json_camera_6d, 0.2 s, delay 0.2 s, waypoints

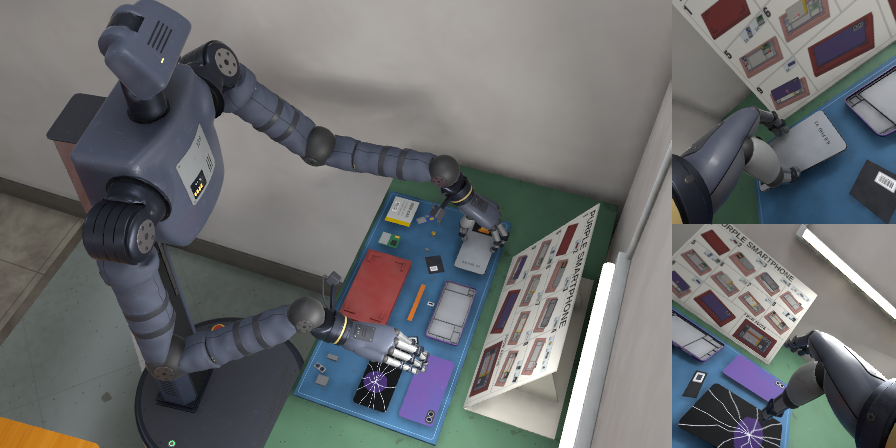R 127 271 1608, 48 60 64, 84 -11 -53, 96, tips 15 -12 123, 21 106 124, 4 106 125, -13 107 122, -28 104 102. L 344 42 1885, 5 63 77, -92 -26 28, 57, tips 14 -11 124, 24 -81 126, 6 -84 125, -10 -41 57, -22 -41 52. Camera 1548, -5 -63 -78
{"right": {"position": [0.127, 0.271, 1.608], "rotation": [0.245, -0.793, 0.558, 0.843, -0.110, -0.527], "gripper": 0.096, "thumb": [0.015, -0.012, 0.123], "index": [0.021, 0.106, 0.124], "middle": [0.004, 0.106, 0.125], "ring": [-0.013, 0.107, 0.122], "little": [-0.028, 0.104, 0.102]}, "left": {"position": [0.344, 0.042, 1.885], "rotation": [-0.377, 0.731, -0.569, -0.925, -0.260, 0.278], "gripper": 0.057, "thumb": [0.014, -0.011, 0.124], "index": [0.024, -0.081, 0.126], "middle": [0.006, -0.084, 0.125], "ring": [-0.010, -0.041, 0.057], "little": [-0.022, -0.041, 0.052]}}

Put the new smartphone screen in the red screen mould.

{"right": {"position": [0.127, 0.270, 1.608], "rotation": [0.243, -0.797, 0.553, 0.842, -0.109, -0.528], "gripper": 0.096, "thumb": [0.015, -0.012, 0.123], "index": [0.021, 0.106, 0.124], "middle": [0.004, 0.106, 0.125], "ring": [-0.013, 0.107, 0.122], "little": [-0.028, 0.104, 0.102]}, "left": {"position": [0.285, 0.048, 1.851], "rotation": [-0.378, 0.725, -0.576, -0.894, -0.123, 0.431], "gripper": 0.043, "thumb": [0.016, -0.022, 0.124], "index": [0.024, -0.075, 0.125], "middle": [0.006, -0.080, 0.125], "ring": [-0.011, -0.044, 0.055], "little": [-0.022, -0.042, 0.051]}}
